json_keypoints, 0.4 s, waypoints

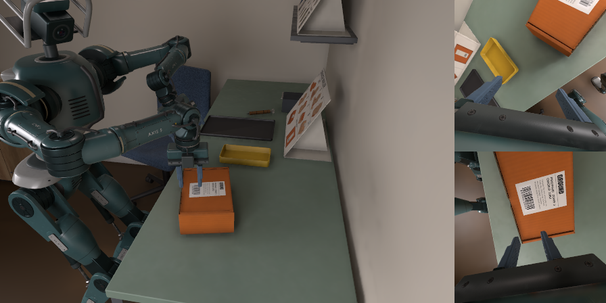R 503 -148 936, 1 0 -100, 96 27 1, 43. L 403 141 956, 41 12 -90, -73 -55 -41, 110. Base. Camera 777 -924 1506, -18 85 -50, 98 21 0
{"right": {"points": [502.2, -148.6, 1055.7, 472.7, -156.4, 935.5, 533.0, -139.7, 935.9]}, "left": {"points": [353.7, 127.3, 1063.8, 356.0, 105.5, 929.1, 450.9, 177.0, 981.9]}, "base": [0.0, 0.0, 0.000]}

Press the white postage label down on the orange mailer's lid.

{"right": {"points": [523.9, -239.3, 1067.8, 468.0, -254.4, 947.8, 579.9, -223.5, 947.9]}, "left": {"points": [353.6, 127.4, 1063.7, 356.0, 105.6, 929.1, 450.8, 177.1, 981.8]}}
